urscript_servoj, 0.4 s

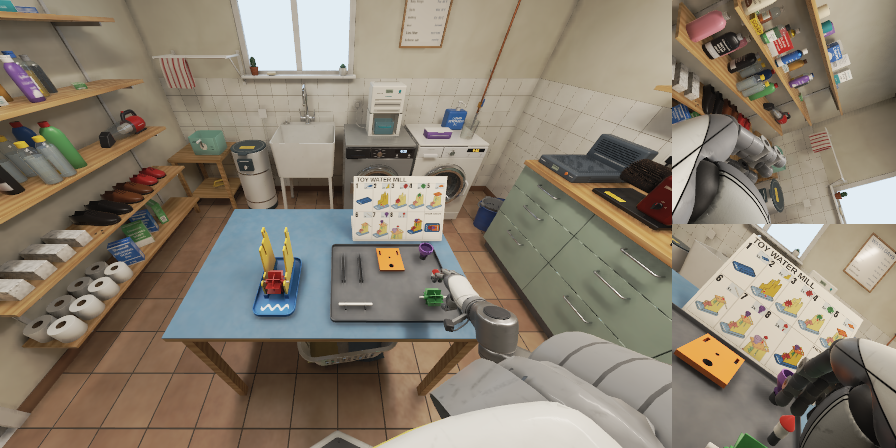R joints -42 54 -10 120 -36 -40 95, 346 -520 932, 35 -17 -92, 83 -40 38, 66, tips 12 10 134, 25 92 135, 6 93 136, -11 93 131. L joints 35 134 -53 135 -55 -30 -81, 507 351 1469, 69 -71 16, -72 -64 26, 104, tips 9 10 133, 25 -112 135, 6 -113 135, -11 -113 131. Torso joints 871. Base. Head -26 41. Camera 127 -37 1579, 68 -33 -65, -43 -90 0
servoj([-0.7340, 0.9398, -0.1677, 2.1006, -0.6241, -0.6946, 1.6637]) # right
rq_move(92) # right
set_thumb([0.012, 0.010, 0.134]) # right
set_index([0.025, 0.092, 0.135]) # right
set_middle([0.006, 0.093, 0.136]) # right
set_ring([-0.011, 0.093, 0.131]) # right
servoj([0.6168, 2.3433, -0.9175, 2.3512, -0.9518, -0.5167, -1.4183]) # left
rq_move(0) # left
set_thumb([0.009, 0.010, 0.133]) # left
set_index([0.025, -0.112, 0.135]) # left
set_middle([0.006, -0.113, 0.135]) # left
set_ring([-0.011, -0.113, 0.131]) # left
set_torso([0.871])
set_base([0.000, 0.000, 0.0000])
set_head([-0.4479, 0.7104])

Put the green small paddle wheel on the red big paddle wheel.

servoj([-0.7162, 0.9225, -0.1734, 2.0702, -0.6323, -0.6750, 1.6648]) # right
rq_move(98) # right
set_thumb([0.012, 0.013, 0.134]) # right
set_index([0.025, 0.090, 0.136]) # right
set_middle([0.006, 0.092, 0.136]) # right
set_ring([-0.011, 0.091, 0.131]) # right
servoj([0.6162, 2.3431, -0.9167, 2.3512, -0.9509, -0.5166, -1.4191]) # left
set_base([0.000, 0.000, -0.0001])
set_head([-0.4452, 0.7110])
